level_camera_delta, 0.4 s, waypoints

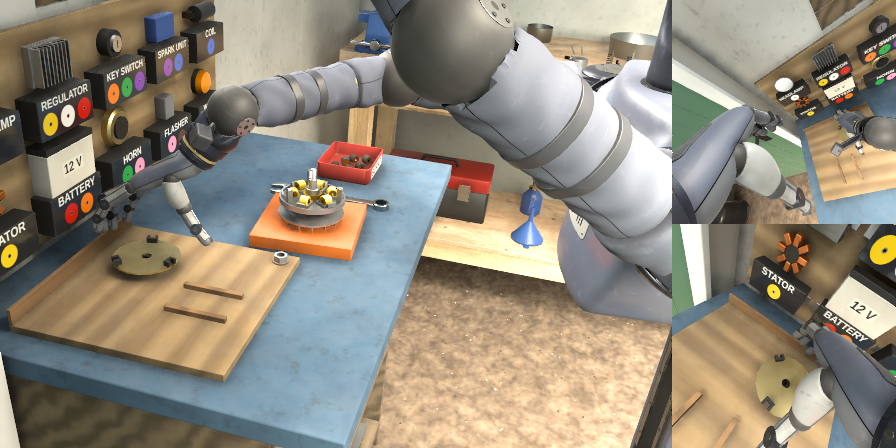R -239 503 881, -4 97 -24, -100 -2 8, 96, tips 14 -33 111, 20 125 109, 4 123 112, -14 115 112, -29 99 103. L -119 127 789, 0 100 0, 100 0 -8, 96, tips 15 12 123, 21 -106 124, 4 -106 125, -13 -107 122, -28 -104 102. Base. Camera 570, 3 46 89, 100 -6 0

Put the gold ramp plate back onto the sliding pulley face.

R501504500t501501499i501502501m500504499r501513495l498523484 L500500500 B500500500
